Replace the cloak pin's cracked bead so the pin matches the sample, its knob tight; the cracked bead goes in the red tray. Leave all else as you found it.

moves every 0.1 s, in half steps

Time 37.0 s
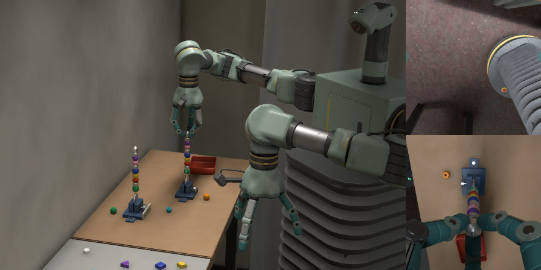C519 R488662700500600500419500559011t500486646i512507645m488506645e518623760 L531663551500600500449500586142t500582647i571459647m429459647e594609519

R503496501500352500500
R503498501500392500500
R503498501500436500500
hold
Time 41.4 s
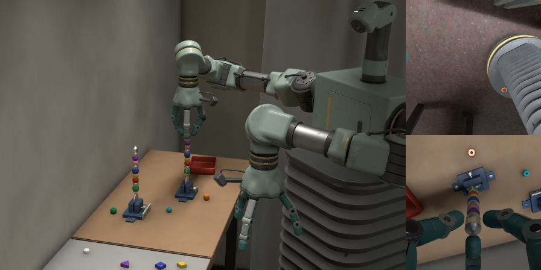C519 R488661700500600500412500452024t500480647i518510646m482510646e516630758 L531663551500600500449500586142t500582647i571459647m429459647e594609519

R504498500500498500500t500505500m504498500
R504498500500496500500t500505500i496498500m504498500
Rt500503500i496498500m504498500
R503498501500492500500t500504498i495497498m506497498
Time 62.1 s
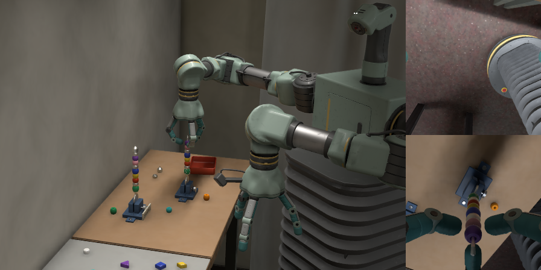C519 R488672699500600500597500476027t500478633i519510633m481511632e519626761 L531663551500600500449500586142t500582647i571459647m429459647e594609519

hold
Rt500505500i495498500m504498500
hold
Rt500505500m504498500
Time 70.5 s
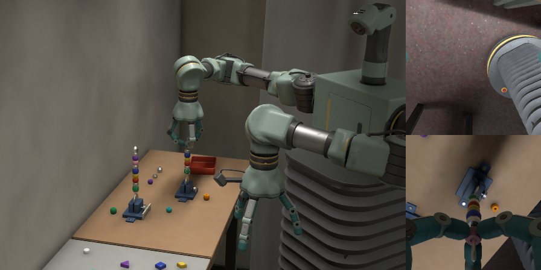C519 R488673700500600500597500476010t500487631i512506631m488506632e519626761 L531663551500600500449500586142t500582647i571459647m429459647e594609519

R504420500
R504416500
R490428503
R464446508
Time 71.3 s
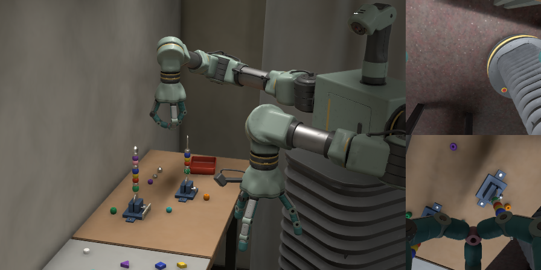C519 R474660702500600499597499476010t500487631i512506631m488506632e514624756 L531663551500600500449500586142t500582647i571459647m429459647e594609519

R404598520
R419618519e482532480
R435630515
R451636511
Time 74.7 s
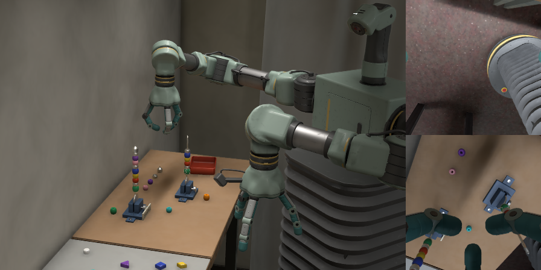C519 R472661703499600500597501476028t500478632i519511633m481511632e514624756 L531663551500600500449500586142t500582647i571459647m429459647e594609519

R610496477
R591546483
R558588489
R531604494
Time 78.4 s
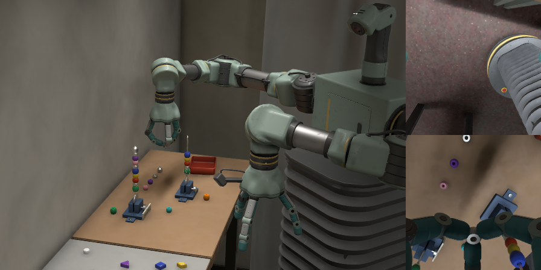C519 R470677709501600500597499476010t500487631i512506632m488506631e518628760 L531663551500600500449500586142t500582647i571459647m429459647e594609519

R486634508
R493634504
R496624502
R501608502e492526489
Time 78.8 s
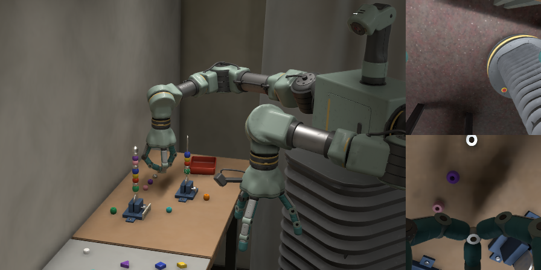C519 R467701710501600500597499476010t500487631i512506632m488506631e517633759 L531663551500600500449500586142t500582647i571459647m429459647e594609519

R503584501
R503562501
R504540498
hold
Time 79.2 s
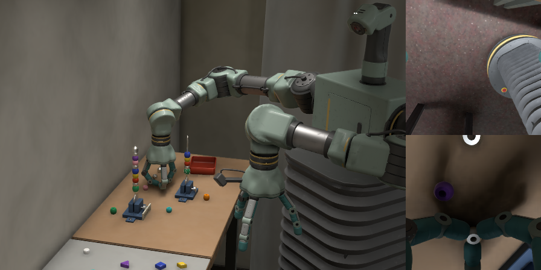C519 R467713710500600500597500476010t500487631i512506632m488506631e516636758 L531663551500600500449500586142t500582647i571459647m429459647e594609519

hold
hold
R503496501t500509494i483493487m517493488
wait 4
R502494499
hold
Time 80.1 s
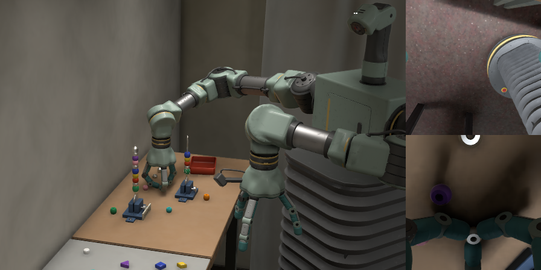C519 R467714710500600500597500476010t500487631i511506632m488506631e516636758 L531663551500600500449500586142t500582647i571459647m429459647e594609519

hold
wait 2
R502498499500498500500t500505497i491496494m509496494
Rt500499500i499500500m501500500
Rt500498500i501501500m499501500
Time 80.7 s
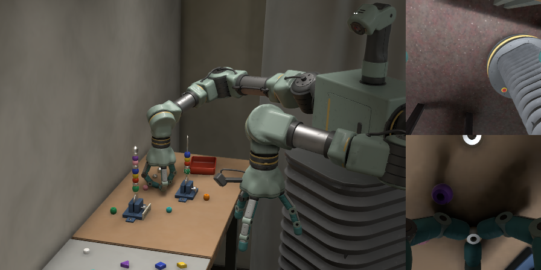C519 R467714710500600500597500477011t500486632i512507632m487507632e516636758 L531663551500600500449500586142t500582647i571459647m429459647e594609519

R503494501t500497500i502501500m498501500
R503476501500502500500t500497499i503502499m497502499
R503450501t500494500i506503500m495503500
R502412499i505503500
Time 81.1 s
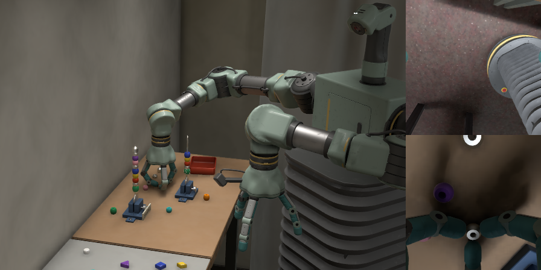C519 R467712710500600500597500476019t500482631i515508632m484509632e517636758 L531663551500600500449500586142t500582647i571459647m429459647e594609519

R504380500t500496501
R507358496
R515348494
R522346490
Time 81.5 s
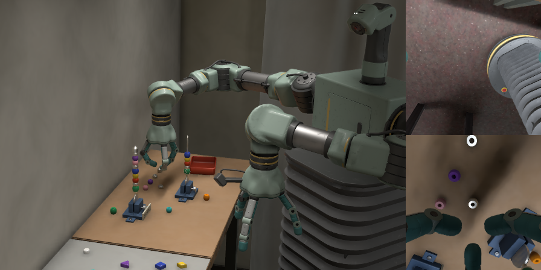C519 R467692710500600500597500476027t500478632i519510632m481510632e518630760 L531663551500600500449500586142t500582647i571459647m429459647e594609519

R531348486
R541352480
R556360474
R577378462
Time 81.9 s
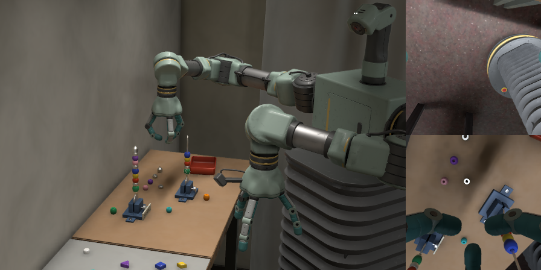C519 R472669708500600500597500476027t500478632i519510632m481510632e518626760 L531663551500600500449500586142t500582647i571459647m429459647e594609519

R592408455
R588474457
R572542465
R546596480
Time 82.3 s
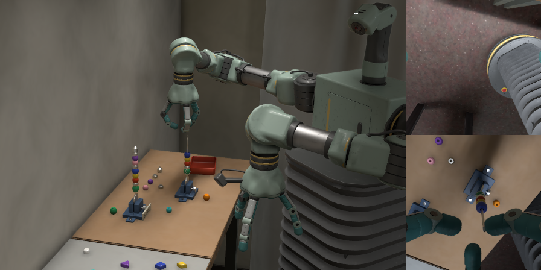C519 R484660702499600500597501476027t500478632i519510632m481510632e517625760 L531663551500600500449500586142t500582647i571459647m429459647e594609519

R525618491
R511606496
R506582499
R505548497
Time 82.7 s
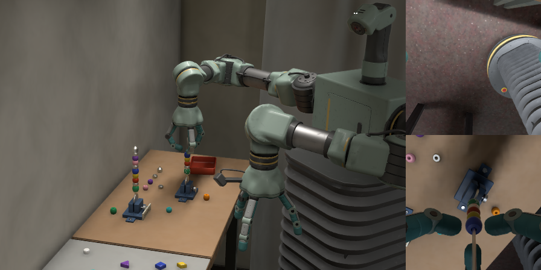C519 R488678700501600500597500476027t500478632i519510632m481510632e520627762 L531663551500600500449500586142t500582647i571459647m429459647e594609519

hold
hold
R503498501
hold
hold
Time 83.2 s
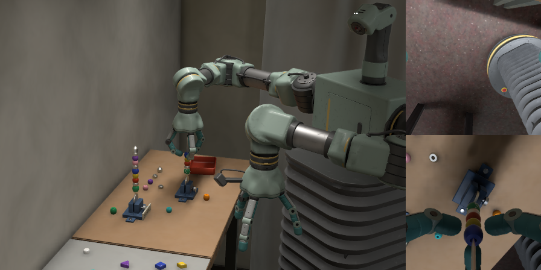C519 R488682700500600500597500476027t500478632i519510632m481510632e520628762 L531663551500600500449500586142t500582647i571459647m429459647e594609519

Rt500505500i496498500m504498500
hold
Rt500505500m504498500
Rt500504500i496498500m504498500
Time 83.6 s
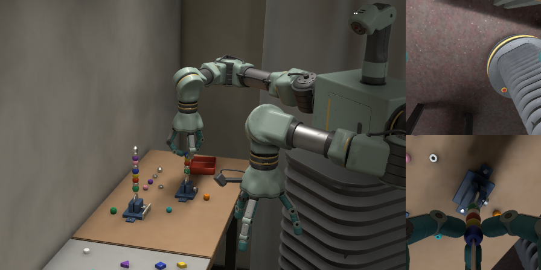C519 R488681700500600500597500476018t500483632i515509632m485508632e520628762 L531663551500600500449500586142t500582647i571459647m429459647e594609519

Ri496498500m504498500
Rt500503500i496498500m501500500
Rt500501499i497498498m504498498
Rt500506495i491495492m510494492
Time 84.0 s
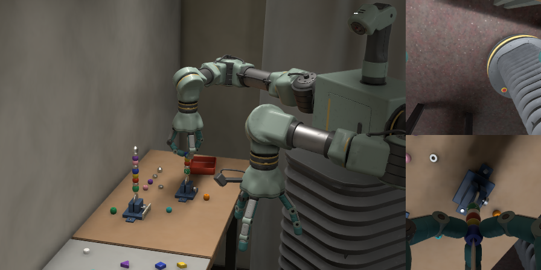C519 R488681700500600500597500476015t500485632i513507633m486508633e520628762 L531663551500600500449500586142t500582647i571459647m429459647e594609519

Rt500508494i488493490m513493490
Ri489494492
R502492499m512494492
R502480499t500506496
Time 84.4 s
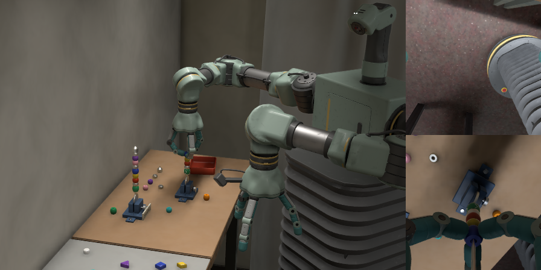C519 R488681700500600500597500476013t500486631i513507631m487507631e520628762 L531663551500600500449500586142t500582647i571459647m429459647e594609519

R502460499
R502436499
R503418501
R504408500
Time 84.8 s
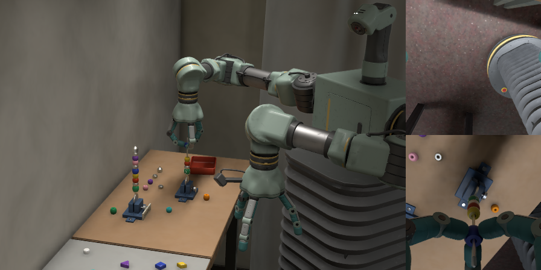C519 R488672700500600500597500476013t500486631i513507631m487507631e520627762 L531663551500600500449500586142t500582647i571459647m429459647e594609519

R504408500t500507496i489494492
R504414498t500508495i487493491m514493490
R494428510
R476448531
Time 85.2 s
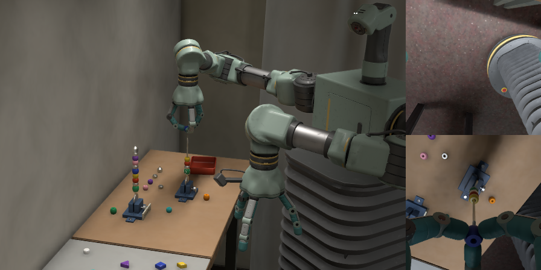C519 R488661700500600500597500476013t500486631i513507631m487507631e517625760 L531663551500600500449500586142t500582647i571459647m429459647e594609519

R458478557
R442512577
R438550584
R441580580501500502500
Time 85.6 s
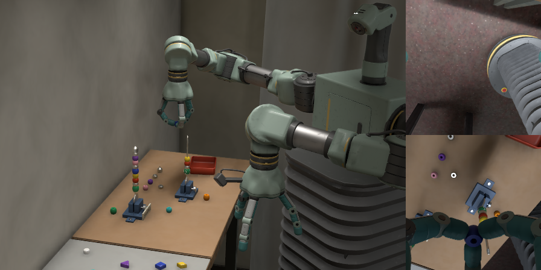C519 R478662711501600500597499476013t500486631i513507631m487507631e521624763 L531663551500600500449500586142t500582647i571459647m429459647e594609519

R450604568t500509494i485493489m515492489
R459618554t500510493i484492488m516492488
R468626542
R478632530t500510494
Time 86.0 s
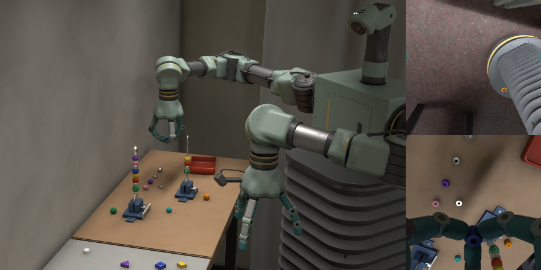C519 R471681720500600500597500476013t500486631i513507631m487507631e525625766 L531663551500600500449500586142t500582647i571459647m429459647e594609519

R486636524
R492638515
R498630508
R499616503
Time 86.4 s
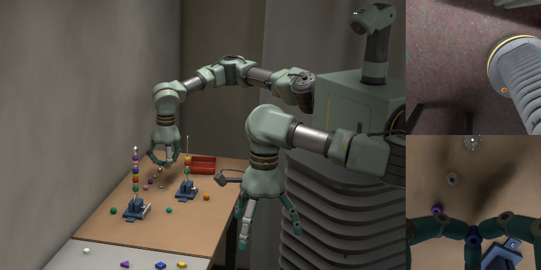C519 R470702723500600500597500476013t500486631i513507631m487507631e525628766 L531663551500600500449500586142t500582647i571459647m429459647e594609519

R502592499
R502566499
R504540500
R504520500
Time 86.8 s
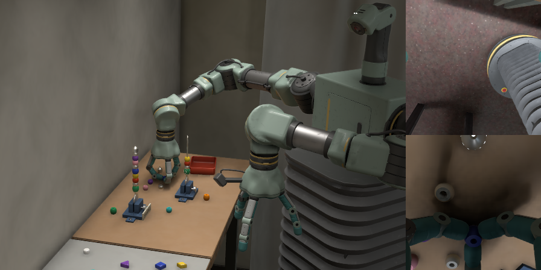C519 R470713723500600500597500476013t500486631i513507631m487507631e523631764 L531663551500600500449500586142t500582647i571459647m429459647e594609519

hold
R502500499
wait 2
R502498499500498500500t500507495i488494491m513494491
Rt500502499i496498498m505498498
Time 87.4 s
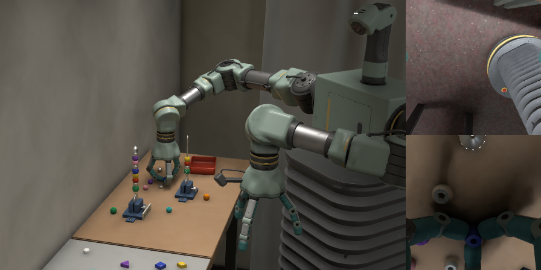C519 R470714723500600500597500476013t500486631i513507631m487507631e523631764 L531663551500600500449500586142t500582647i571459647m429459647e594609519

Rt500499500i501500500m499500500
R502494499t500498500i502501500m498501500
R502478499500502500500t500497500i502502500m497502500
R502456499t500496500i503502500m497502500
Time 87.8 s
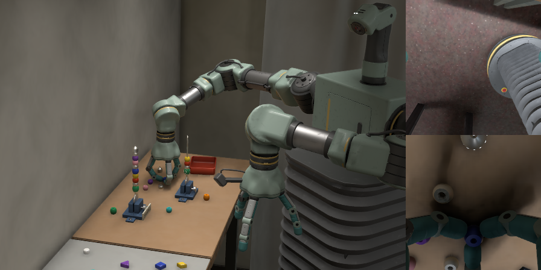C519 R470713723500600500597500477017t500484631i515508631m485508632e523631764 L531663551500600500449500586142t500582647i571459647m429459647e594609519

R502418499t500495500i504502500m496503500
R504386500t500496501i503502501
R507364496m498501501
R511354492i501501501
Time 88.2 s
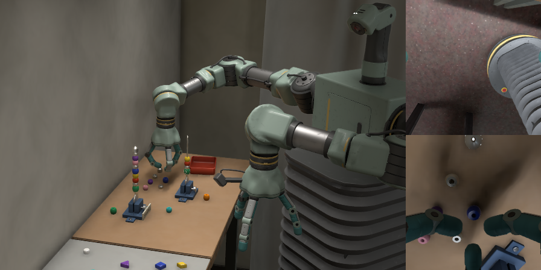C519 R470699723500600500597500476026t500479632i518510632m481511632e525627766 L531663551500600500449500586142t500582647i571459647m429459647e594609519

R517354482m500500501
R524354473
R532358462
R542364452
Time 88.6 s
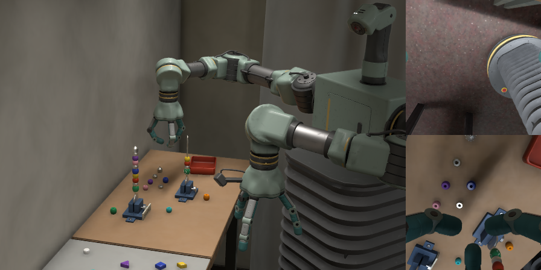C519 R472679720500600500597500476027t500478632i518511632m481511633e525625766 L531663551500600500449500586142t500582647i571459647m429459647e594609519

R553376439
R565394426
R573436412
R574482410
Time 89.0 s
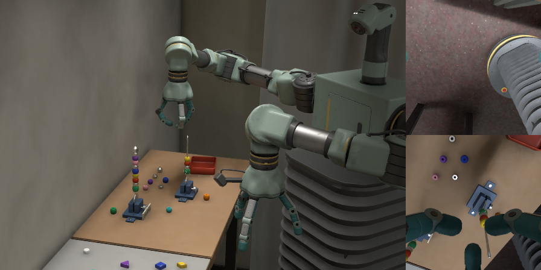C519 R481659709499600500597501476027t500478632i519511632m481511633e520624762 L531663551500600500449500586142t500582647i571459647m429459647e594609519

R558544432
R537592459
R518622483
R509624495
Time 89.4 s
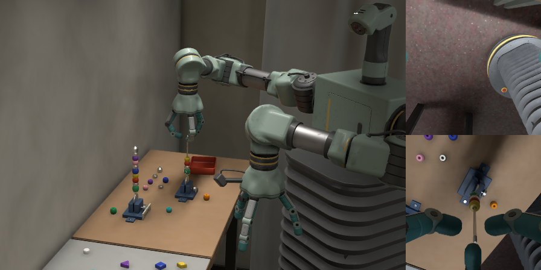C519 R487670700500600501597500476027t500478632i519511632m481511633e519628761 L531663551500600500449500586142t500582647i571459647m429459647e594609519

R506604499
R504576500
R504544498
hold
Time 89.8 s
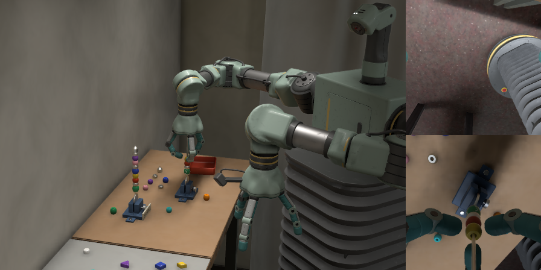C519 R488684700500600500597500476027t500478632i519511632m481511633e520630762 L531663551500600500449500586142t500582647i571459647m429459647e594609519

hold
hold
hold
Rt500504500i496498500m504498500
Rt500505500m505498500
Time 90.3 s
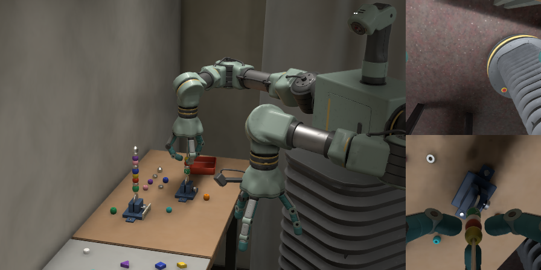C519 R488685700500600500597500476026t500479632i518510633m481510633e520630762 L531663551500600500449500586142t500582647i571459647m429459647e594609519

Ri496497500m505498500
Rt500504501i496497500m505497500
Ri496497500m505497500
Rt500504500i495498500m505497500
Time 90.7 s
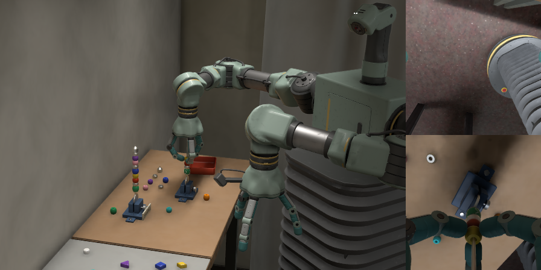C519 R488685700500600500597500476015t500485633i514507633m487508633e520630762 L531663551500600500449500586142t500582647i571459647m429459647e594609519

Rt500500499i499500499m501499499
Rt500504496i493496494m508496493
Rt500509493i486493489m514492488
Rt500512491i482490485m518490484
R503494501t500511493i483491487m517491487
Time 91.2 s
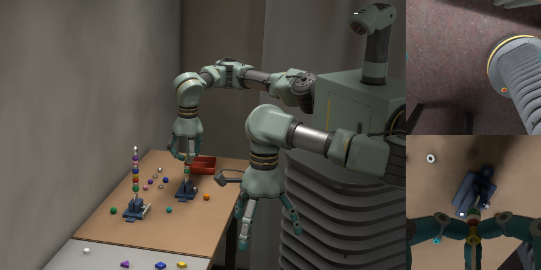C519 R488685700500600500597500476011t500487631i512506631m488506632e520630762 L531663551500600500449500586142t500582647i571459647m429459647e594609519

R503482501m517491487
R503466501i484492488
R503438501
R502412499
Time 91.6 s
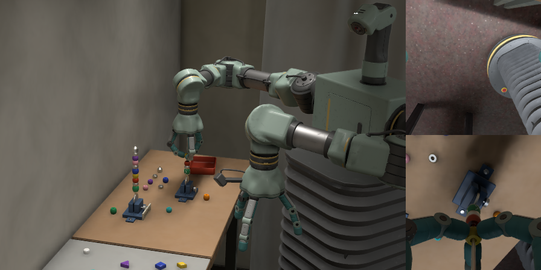C519 R488683700500600500597500476010t500487631i512506631m488506632e520629762 L531663551500600500449500586142t500582647i571459647m429459647e594609519

R502394499
R502390499
R504400500
R502414504
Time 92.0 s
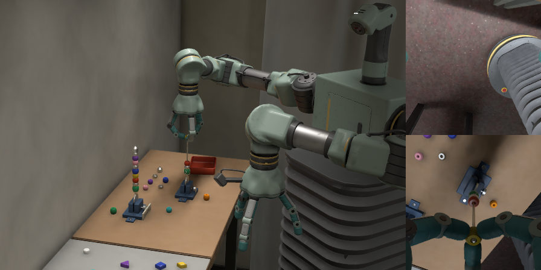C519 R488666700500600500597500476010t500487631i512506631m488506632e518627760 L531663551500600500449500586142t500582647i571459647m429459647e594609519

R492434527
R478456555
R465484590
R455514613t500506496i488495492m513494491
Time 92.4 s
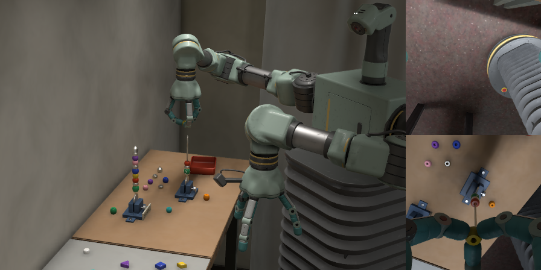C519 R485657706500600500597500476010t500487631i512506631m488506632e520624762 L531663551500600500449500586142t500582647i571459647m429459647e594609519

R453548619m513495492
R455578613
R461602596t500507496i487494491m514494491
R465618583t500508495i486493490m515493489
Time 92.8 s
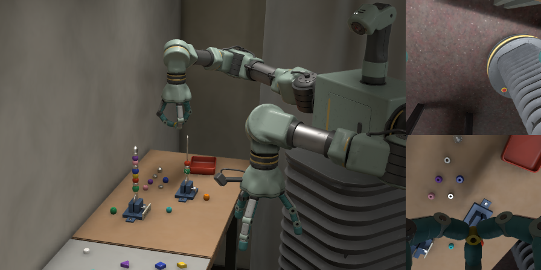C519 R477668724501600500597499476011t500487631i512506632m488507632e530622769 L531663551500600500449500586142t500582647i571459647m429459647e594609519

R475630566t500510494i484493488m517492487
R480638552i483492487m517491486
R486644537
R493646524
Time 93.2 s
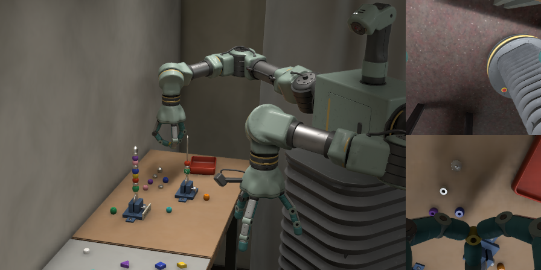C519 R473689733501600500597499476010t500487631i512506631m488506632e532622771 L531663551500600500449500586142t500582647i571459647m429459647e594609519

R498636513
R501620506
R503590501
R502562499
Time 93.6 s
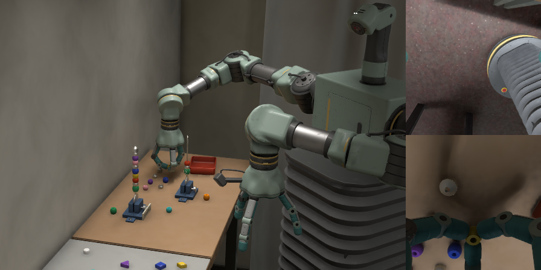C519 R473709735501600500597499476010t500487631i512506631m488506632e529625769 L531663551500600500449500586142t500582647i571459647m429459647e594609519

R502534499t500508495i485493489m516493488
Rt500506496i488495492m513495491
hold
hold
